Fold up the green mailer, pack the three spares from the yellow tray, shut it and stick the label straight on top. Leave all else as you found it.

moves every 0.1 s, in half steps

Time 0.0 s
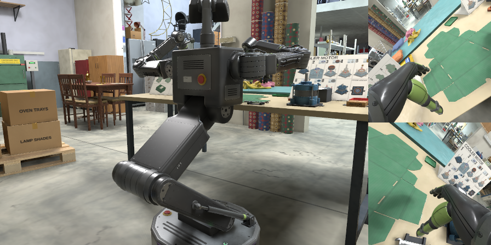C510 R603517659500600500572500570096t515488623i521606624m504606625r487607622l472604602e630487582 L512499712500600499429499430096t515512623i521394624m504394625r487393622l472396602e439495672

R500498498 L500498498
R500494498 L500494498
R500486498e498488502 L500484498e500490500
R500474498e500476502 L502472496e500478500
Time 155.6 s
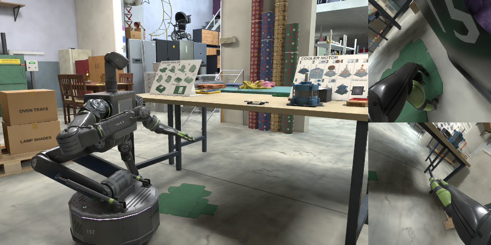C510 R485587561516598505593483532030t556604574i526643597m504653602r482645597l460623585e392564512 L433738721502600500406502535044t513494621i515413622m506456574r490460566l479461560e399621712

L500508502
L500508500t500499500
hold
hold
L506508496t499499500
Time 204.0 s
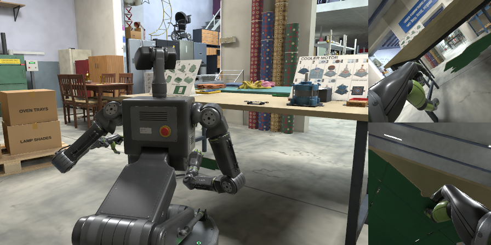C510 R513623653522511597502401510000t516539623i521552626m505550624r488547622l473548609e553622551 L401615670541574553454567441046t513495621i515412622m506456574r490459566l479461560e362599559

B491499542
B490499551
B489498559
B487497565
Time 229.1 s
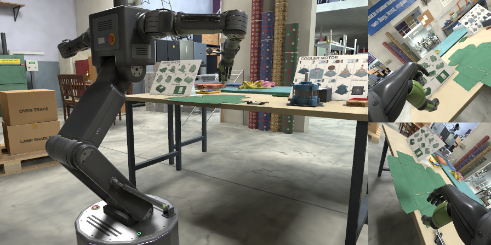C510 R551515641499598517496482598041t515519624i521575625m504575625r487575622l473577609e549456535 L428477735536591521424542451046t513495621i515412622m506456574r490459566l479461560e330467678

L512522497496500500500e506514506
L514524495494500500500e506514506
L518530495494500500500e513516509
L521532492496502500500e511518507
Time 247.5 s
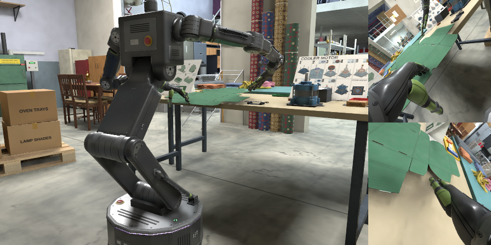C510 R616536682503600494451507587030t556604574i527643597m505654602r482645598l460623585e585467609 L491548673524597510410526465096t515512623i521394624m504394625r488393622l472396602e385514686

hold
hold
hold
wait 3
L498510500m500501501
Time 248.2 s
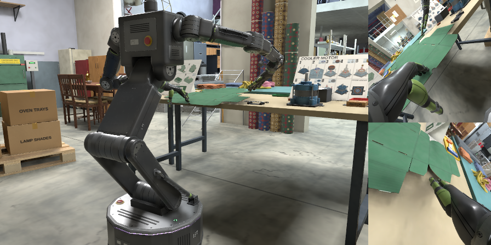C510 R616536682503600494451507587030t556604574i527643597m505654602r482645598l460623585e585467609 L491548673524596510410526465096t515512623i521394624m504394625r488393622l472396602e385514686

L498512500
L498514500
L498514500
hold
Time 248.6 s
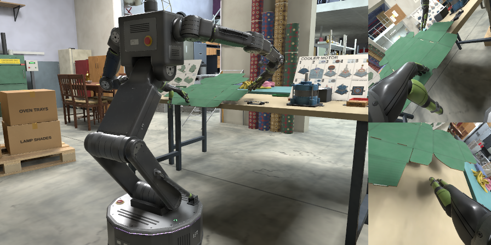C510 R616536682503600494451507587030t556604574i527643597m505654602r482645598l460623585e585467609 L491550673524597510410526465096t515512623i521394624m504393625r488393622l472396602e385514686

hold
hold
L498504500498500502500m501503501
hold
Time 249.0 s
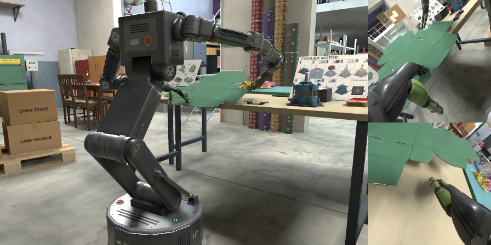C510 R616536682503600494451507587030t556604574i527643597m505654602r482645598l460623585e585467609 L491550673524596510410526465096t515512623i521394624m504393625r488393622l472396602e385514686

hold
hold
Lm501503502
hold
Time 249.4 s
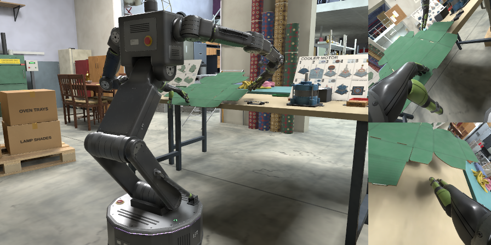C510 R616536682503600494451507587030t556604574i527643597m505654602r482645598l460623585e585467609 L491550674524596510410526465096t515512623i521394624m504393625r488393622l472396602e385514686

hold
hold
hold
Lm500503500
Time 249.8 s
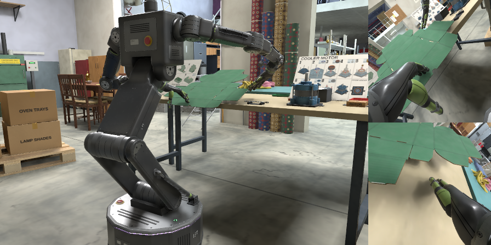C510 R616536682503600494451507587030t556604574i527643597m505654602r482645598l460623585e585467609 L491550674524596510410526465096t515512623i521394624m504393626r488393622l472396602e385514686

hold
hold
Lm500504501
hold
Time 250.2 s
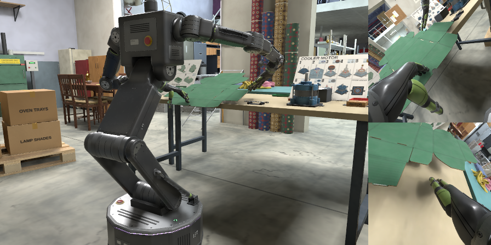C510 R616536682503600494451507587030t556604574i527643597m505654602r482645598l460623585e585467609 L491550673524596510410526465096t515512623i521394624m504393625r488393622l472396602e385514686

hold
hold
hold
hold
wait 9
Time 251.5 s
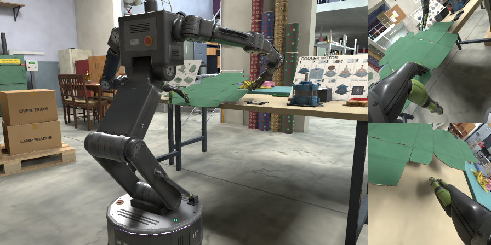C510 R616536682503600494451507587030t556604574i527643597m505654602r482645598l460623585e585467609 L491550673524596510410526465096t515512623i521394624m504393625r488393622l472396602e385514686

Lm501504502
hold
hold
Lm500504501
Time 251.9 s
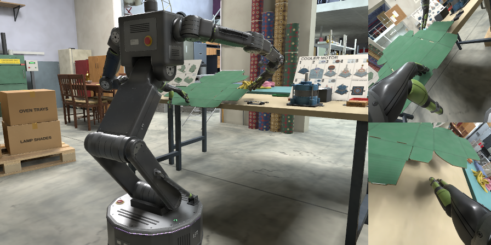C510 R616536682503600494451507587030t556604574i527643597m505654602r482645598l460623585e585467609 L491550674524596510410526465096t515512623i521394624m504393626r488393622l472396602e385514686

hold
hold
hold
hold
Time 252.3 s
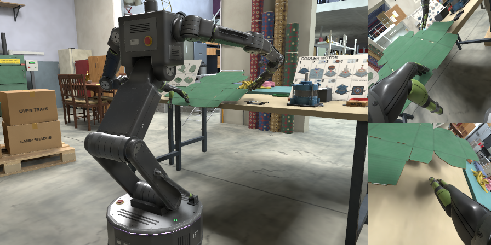C510 R616536682503600494451507587030t556604574i527643597m505654602r482645598l460623585e585467609 L491550673524596510410526465096t515512623i521394624m504394626r488393622l472396602e385514686

hold
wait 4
Lm501504500
hold
hold
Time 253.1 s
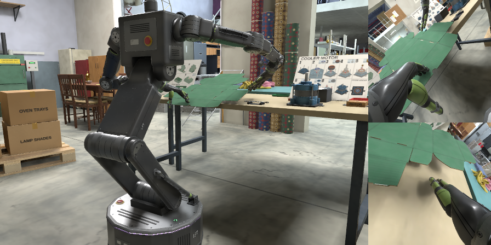C510 R616536682503600494451507587030t556604574i527643597m505654602r482645598l460623585e585467609 L491550673524596510410526465096t515512623i521394624m505394625r488393622l472396602e385514686

L498506500m500503501
hold
hold
Lm499503501
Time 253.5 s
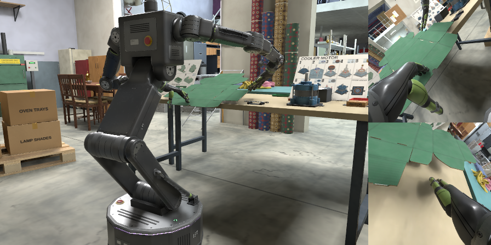C510 R616536682503600494451507587030t556604574i527643597m505654602r482645598l460623585e585467609 L491550673524596510410526465096t515512623i521394624m504394625r488393622l472396602e385514686

hold
hold
Lm499502502
hold
hold
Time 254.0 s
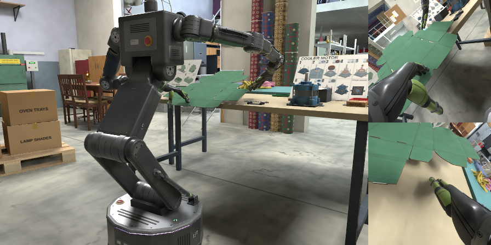C510 R616536682503600494451507587030t556604574i527643597m505654602r482645598l460623585e585467609 L491550673524597510410526465096t515512623i521394624m504394626r488393622l472396602e385514686

hold
hold
hold
Lm500502500
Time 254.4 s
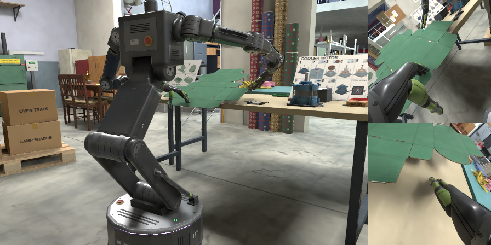C510 R616536682503600494451507587030t556604574i527643597m505654602r482645598l460623585e585467609 L491550673524597510410526465096t515512623i521394624m504394626r488393622l472396602e385514686

Lm500501500
hold
hold
hold
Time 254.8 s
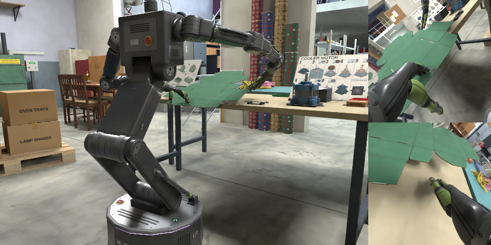C510 R616536682503600494451507587030t556604574i527643597m505654602r482645598l460623585e585467609 L491550673524597510410526465096t515512623i521394624m504394625r488393622l472396602e385514686

hold
hold
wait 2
Lm500500501
hold
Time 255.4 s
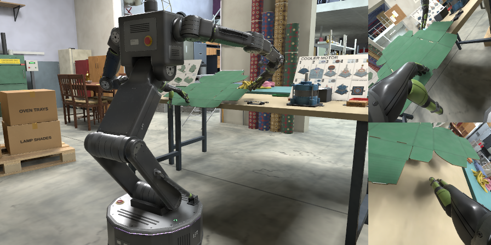C510 R616536682503600494451507587030t556604574i527643597m505654602r482645598l460623585e585467609 L491550673524597510410526465096t515512623i521394624m504394625r488393622l472396602e385514686

hold
hold
hold
hold
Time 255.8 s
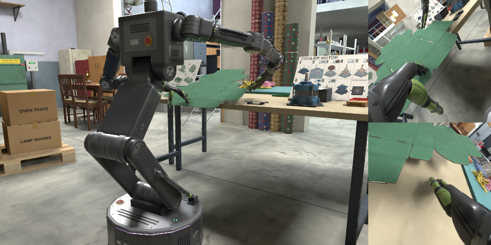C510 R616536682503600494451507587030t556604574i527643597m505654602r482645598l460623585e585467609 L491550673524597510410526465096t515512623i521394624m504394626r488393622l472396602e385514686

hold
hold
Lm499500500
Lm500500499
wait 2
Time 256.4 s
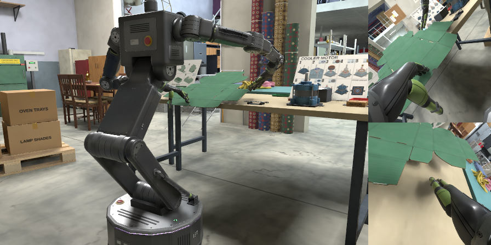C510 R616536682503600494451507587030t556604574i527643597m505654602r482645598l460623585e585467609 L491550673524597510410526465096t515512623i521394624m504394625r488393622l472396602e385514686

Lm500500501
R496504502
R491528509502500500500 L498508502
R483550517506500502500
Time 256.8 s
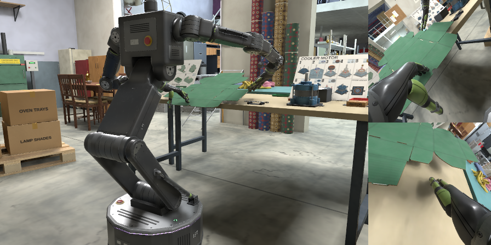C510 R616537682503600494451506587030t556604574i527643597m505654602r482645598l460623585e584469610 L491550673524596510410526465096t515512623i521394624m504394625r488393622l472396602e385514686

R472550526510500505500
R465538535514500505500
R457526539516498505500 L498506500m499500501
R451520544516498505500 Lr500501500
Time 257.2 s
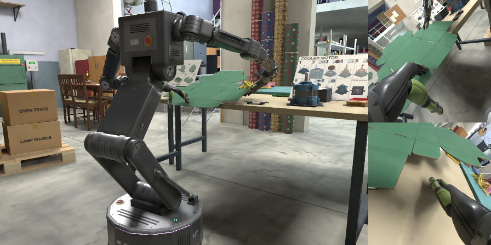C510 R608548690499600504450496587030t556604574i527643597m505654602r482645598l460623585e581476612 L491550673524596510410526465096t515512623i521394624m504393625r488393622l472396602e385514686

R451518546518500505500
R451518546518500505500
R453518546518500505500e487526513 Lm500501501
R454518548518498505500e481524519 L500502502
